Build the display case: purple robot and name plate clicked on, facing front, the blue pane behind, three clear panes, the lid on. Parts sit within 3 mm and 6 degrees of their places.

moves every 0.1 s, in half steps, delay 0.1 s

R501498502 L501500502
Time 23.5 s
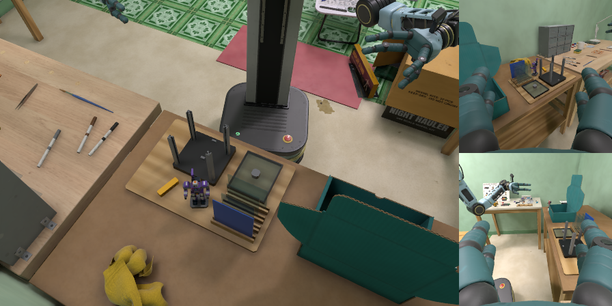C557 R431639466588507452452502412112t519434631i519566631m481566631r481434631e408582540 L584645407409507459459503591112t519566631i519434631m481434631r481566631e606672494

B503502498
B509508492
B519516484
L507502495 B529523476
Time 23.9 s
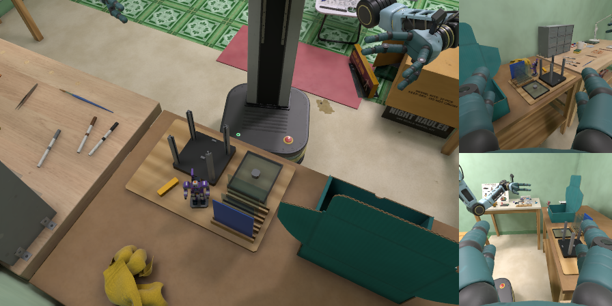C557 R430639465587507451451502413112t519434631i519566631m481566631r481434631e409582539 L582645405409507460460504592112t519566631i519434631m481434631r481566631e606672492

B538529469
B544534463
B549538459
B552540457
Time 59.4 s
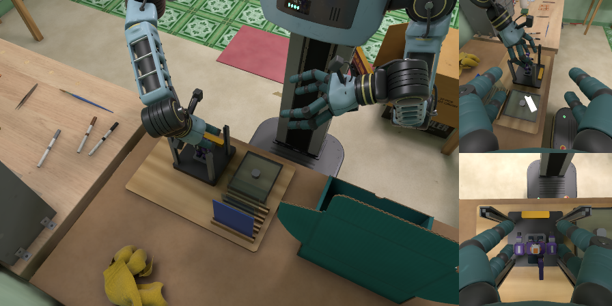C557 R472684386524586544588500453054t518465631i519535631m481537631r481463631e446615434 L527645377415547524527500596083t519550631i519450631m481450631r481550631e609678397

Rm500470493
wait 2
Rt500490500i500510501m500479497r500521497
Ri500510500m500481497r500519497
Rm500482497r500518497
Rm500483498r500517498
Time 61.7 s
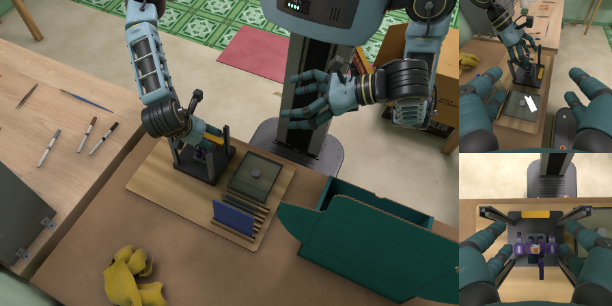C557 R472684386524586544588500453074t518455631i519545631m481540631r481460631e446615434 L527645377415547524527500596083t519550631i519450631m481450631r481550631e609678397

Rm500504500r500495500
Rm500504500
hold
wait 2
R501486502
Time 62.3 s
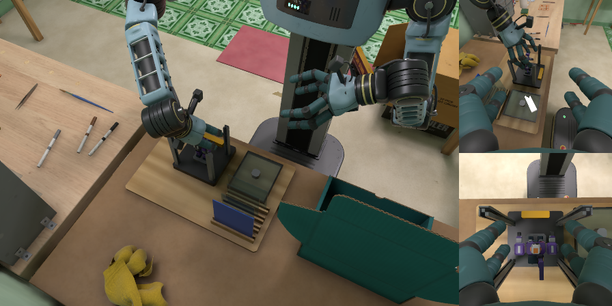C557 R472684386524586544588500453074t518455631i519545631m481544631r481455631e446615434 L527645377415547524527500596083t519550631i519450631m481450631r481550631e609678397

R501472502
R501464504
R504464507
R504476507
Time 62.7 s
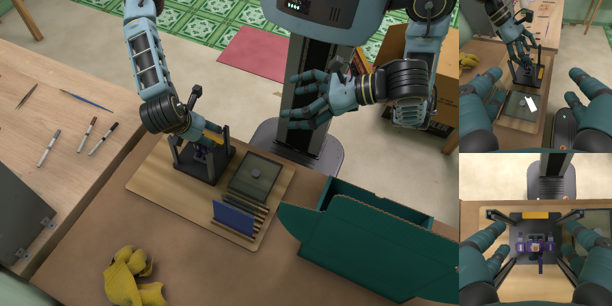C557 R472680386524586544588499453074t518455631i519545631m481544631r481455631e446614435 L527645377415547524527500596083t519550631i519450631m481450631r481550631e609678397

hold
hold
Rt500505500i500494500m500495500r500505500
Rt500511500i500488500m500489500r500511500
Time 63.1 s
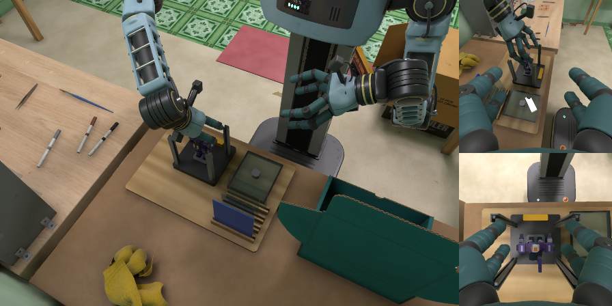C557 R473677386524586544588500453074t518455631i519545631m481544631r481455631e445612435 L527645377415547524527500596083t519550631i519450631m481450631r481550631e609678397

Rt500511500i500488500
Rt500511500i500488500m500489500r500511500
Rt500512500i500488500m500488500r500512500
Rt500505500i500496500m500495500r500505500
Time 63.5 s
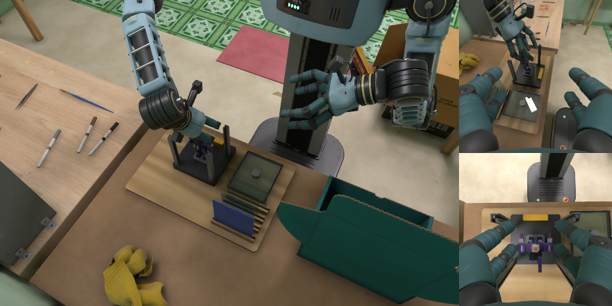C557 R473678386524586544588500453048t518468631i519532631m481533632r481467632e445612435 L527645377415547524527500596083t519550631i519450631m481450631r481550631e609678397

Rt500506498i500492498m500491498r500509498
Rt500504500i500495500m500495500r500506500
Rt500507499i500491499m500491498r500509498
Rt500502500i500498500m500498500r500502500
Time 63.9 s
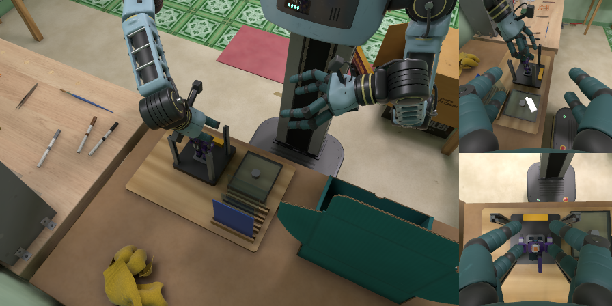C557 R473678386524586544588500453032t518476631i519524631m481524631r481476631e445612435 L527645377415547524527500596083t519550631i519450631m481450631r481550631e609678397

Rt500505499i500492498m500491498r500508498
R500504503t500499501i500501501m500502501r500499501
R500512503i500502501r500498501
R501518502m500504501
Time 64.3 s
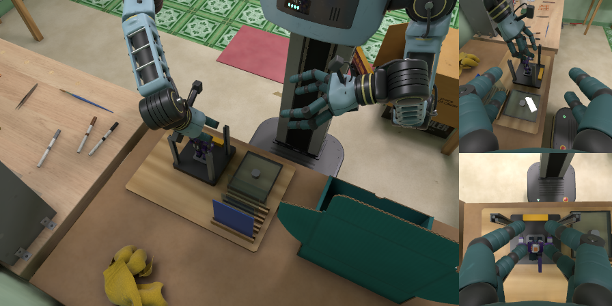C557 R473678386524586544588500453025t518479631i519520630m481520630r481480630e445612435 L527645377415547524527500596083t519550631i519450631m481450631r481550631e609678397

R501520502
R501524502m500502500
R500526503m500503501r500498501
R498526501m500504501r500497501
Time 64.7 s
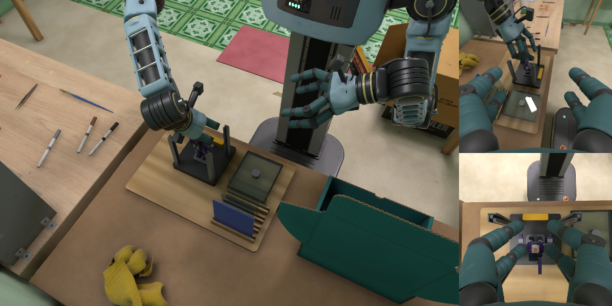C557 R473679386524587544588500453029t518478632i519523631m481521630r481478630e445613435 L527645378415547524527500596083t519550631i519450631m481450631r481550631e609678397

Rm500504502r500497502
Rm500505502
hold
Rm500506503r500497503
R498522501
R498508501m500507503r500496503
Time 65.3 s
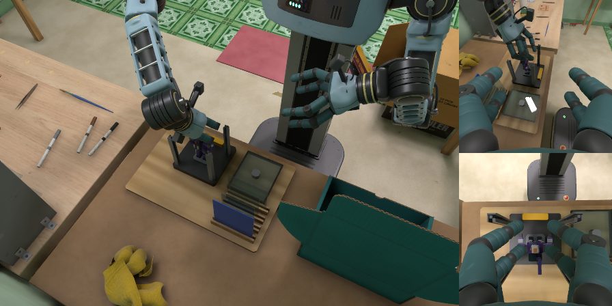C557 R473679386523587543588500453029t518478632i519523631m481521630r481478630e446613435 L527645378415547524527500596083t519550631i519450631m481450631r481550631e609678397

R498490501r500496503
R498458501500498497500m500508503r500495503
R500428500499494496500t500506500i500495500m500498502r500503502
R506424498491484492500m500493499r500508499
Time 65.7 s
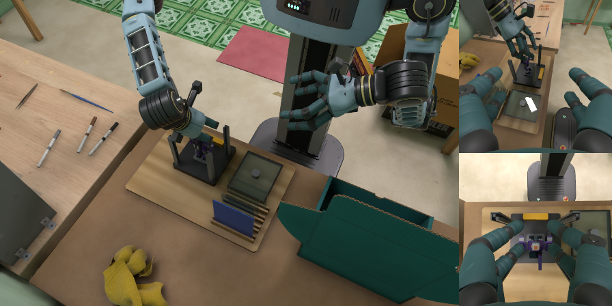C557 R472676386524587544588499453029t518478632i519523631m481526633r481475633e445612435 L526645377415547524527500596083t519550631i519450631m481450631r481550631e609678397

R509444492485470486500i500495500m500490498
R510472484476454479500t500503499i500497499m500492497r500508497
R510488475471442473500t500501499i500497500m500496499r500502499
R512498471465434467500i500498500
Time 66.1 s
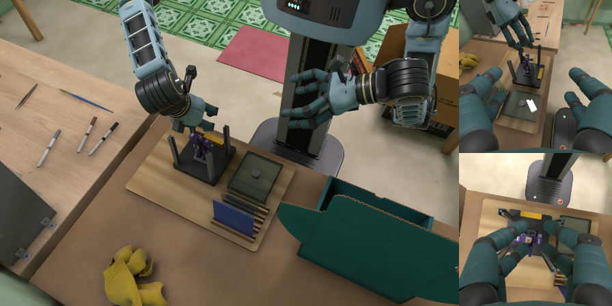C557 R474667384524589539595487472017t518484631i519518631m481517631r481484631e445608436 L527645378415547524527500596083t519550631i519450631m481450631r481550631e609678397

R513500470463430466500e502510496
R513502470461430465500e502510496
R513504470460430466500
R513504470460428466500
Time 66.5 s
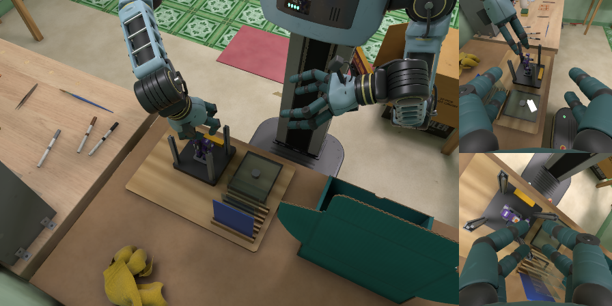C557 R476667378528591530592466517016t518484631i519516631m481516631r481484631e445610436 L527645377415547524527500596083t519550631i519450631m481450631r481550631e609678397

R513504470460428469500
R512504468459428472500
R512504468458428473500
R513504470456428474500
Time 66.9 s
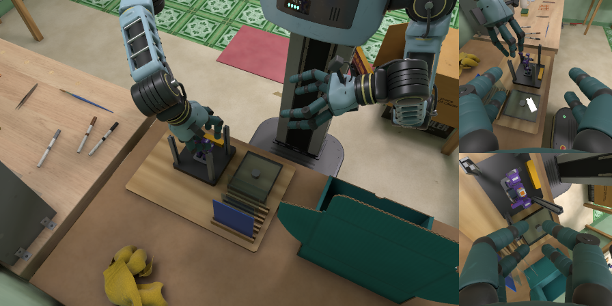C557 R478668372534591521567460562016t518484631i519516631m481516631r481484631e445613435 L527645377415547524527500596083t519550631i519450631m481450631r481550631e609678397

R513504470453426477500
R513504470452428478500
R513504470452428481500
R513504470450428483500
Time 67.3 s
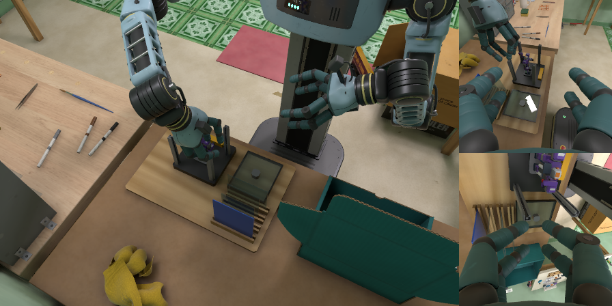C557 R480668366540591513527475593016t518484631i519516631m481516631r481484631e446616435 L527645377415547524527500596083t519550631i519450631m481450631r481550631e609678397

R513504470449428484500
R511504470447430485500
R511504470447432488500
R512504471444432491500
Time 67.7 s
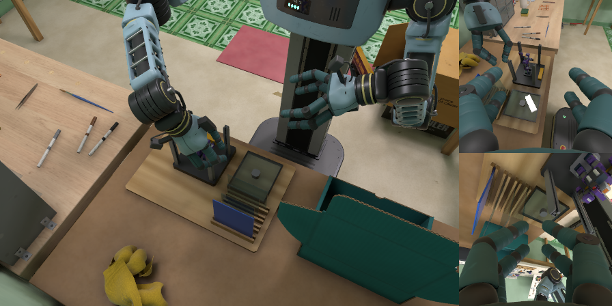C557 R482669360545589503484504599016t518484631i519516631m481516631r481484631e446620434 L527645377415547524527500596083t519550631i519450631m481450631r481550631e609678397

R513504470442432492500
R513504470442432495500
R512504468444434496500
R513504470443434499500
